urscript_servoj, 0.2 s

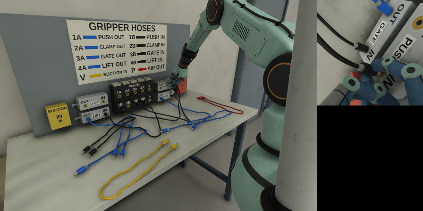R joints 26 49 68 27 35 -44, 665 -269 121, 45 2 -89, 89 0 45, 20, tips 0 28 99, 14 2 143, -11 0 141. Torso joints 281. Base. Camera -104 485 413, 72 -58 -37, -63 -78 -1
servoj([0.4462, 0.8517, 1.1955, 0.4662, 0.6041, -0.7757])
rq_move(220)
set_thumb([0.000, 0.028, 0.099])
set_index([0.014, 0.002, 0.143])
set_middle([-0.011, 0.000, 0.141])
set_torso([0.281])
set_base([0.000, 0.000, 0.0000])

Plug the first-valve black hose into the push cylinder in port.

servoj([0.4464, 0.8474, 1.2046, 0.4800, 0.5918, -0.7898])
rq_move(247)
set_thumb([0.000, 0.028, 0.100])
set_index([-0.001, 0.002, 0.136])
set_middle([0.002, 0.003, 0.136])
